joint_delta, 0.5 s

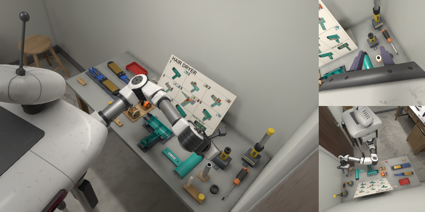R joints 13 107 72 110 111 101 -87, 503 -489 234, 57 -36 -74, -53 -85 1, 47. Torso joints 507. Base. Camera -51 -481 1021, 60 27 -75, 48 -88 7

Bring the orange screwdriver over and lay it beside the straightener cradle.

R578468541328493470507511 B500500500
